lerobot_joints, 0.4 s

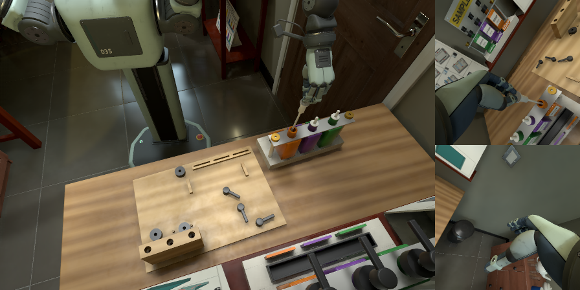R joints 170 36 40 88 78 -27 -37, 475 -329 1239, 1 1 -100, 96 -29 0, 81, tips 13 -10 103, 18 89 104, 3 90 105, -11 90 102. L joints 157 13 -69 101 -54 -22 -23, 401 512 1080, -1 0 -100, -100 -7 1, 1, tips 13 -33 104, 20 -45 105, 5 -47 105, -8 -35 51. Torso joints 697. Base. Camera 812 277 1536, -54 1 -84, 7 100 -3
{"right_j1.pos": 169.5, "right_j2.pos": 36.3, "right_j3.pos": 40.2, "right_j4.pos": 88.2, "right_j5.pos": 77.8, "right_j6.pos": -26.8, "right_j7.pos": -37.3, "right_grip.pos": 100, "right_thumb_x.pos": 12.6, "right_thumb_y.pos": -10.4, "right_thumb_z.pos": 103.3, "right_index_x.pos": 17.7, "right_index_y.pos": 89.0, "right_index_z.pos": 104.3, "right_middle_x.pos": 3.3, "right_middle_y.pos": 89.6, "right_middle_z.pos": 105.3, "right_ring_x.pos": -10.5, "right_ring_y.pos": 89.9, "right_ring_z.pos": 102.2, "left_j1.pos": 156.6, "left_j2.pos": 12.6, "left_j3.pos": -68.6, "left_j4.pos": 101.4, "left_j5.pos": -54.3, "left_j6.pos": -22.2, "left_j7.pos": -23.3, "left_grip.pos": 1, "left_thumb_x.pos": 12.9, "left_thumb_y.pos": -33.1, "left_thumb_z.pos": 103.8, "left_index_x.pos": 19.9, "left_index_y.pos": -45.5, "left_index_z.pos": 104.9, "left_middle_x.pos": 4.9, "left_middle_y.pos": -47.4, "left_middle_z.pos": 104.9, "left_ring_x.pos": -8.4, "left_ring_y.pos": -34.7, "left_ring_z.pos": 50.7, "t1.pos": 697.2, "forward.pos": 0.0, "left.pos": 0.0, "turn_left.pos": 0.0}

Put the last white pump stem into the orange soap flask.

{"right_j1.pos": 169.5, "right_j2.pos": 36.3, "right_j3.pos": 40.2, "right_j4.pos": 88.2, "right_j5.pos": 77.8, "right_j6.pos": -26.8, "right_j7.pos": -37.3, "right_grip.pos": 100, "right_thumb_x.pos": 12.5, "right_thumb_y.pos": -10.3, "right_thumb_z.pos": 103.3, "right_index_x.pos": 17.8, "right_index_y.pos": 89.0, "right_index_z.pos": 104.3, "right_middle_x.pos": 3.3, "right_middle_y.pos": 89.6, "right_middle_z.pos": 105.3, "right_ring_x.pos": -10.6, "right_ring_y.pos": 89.9, "right_ring_z.pos": 102.2, "left_j1.pos": 153.2, "left_j2.pos": 14.1, "left_j3.pos": -67.6, "left_j4.pos": 106.3, "left_j5.pos": -52.9, "left_j6.pos": -14.7, "left_j7.pos": -28.7, "left_grip.pos": 0, "left_thumb_x.pos": 13.2, "left_thumb_y.pos": -36.2, "left_thumb_z.pos": 102.5, "left_index_x.pos": 19.5, "left_index_y.pos": -44.1, "left_index_z.pos": 104.5, "left_middle_x.pos": 4.9, "left_middle_y.pos": -45.4, "left_middle_z.pos": 104.0, "left_ring_x.pos": -8.4, "left_ring_y.pos": -34.2, "left_ring_z.pos": 51.0, "t1.pos": 697.1, "forward.pos": 0.0, "left.pos": 0.0, "turn_left.pos": 0.0}
